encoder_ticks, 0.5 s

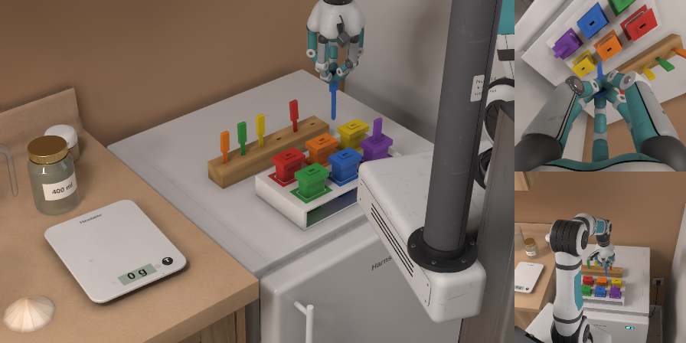R joints -15 16 114 0 49 -7, 516 122 231, 1 0 -100, 93 38 1, 5, tips 0 -9 146, 15 -6 146, 6 9 146, -6 9 146, -13 -4 147. Torso joints 769. Base. Camera -811 638 1001, 79 -22 -57, -27 -96 -1
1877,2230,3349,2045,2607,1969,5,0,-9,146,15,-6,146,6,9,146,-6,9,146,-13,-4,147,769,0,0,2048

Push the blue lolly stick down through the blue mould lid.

1845,2109,3464,2046,2619,2001,0,0,4,138,-5,2,134,-5,-8,133,5,-8,133,9,3,133,769,0,0,2048
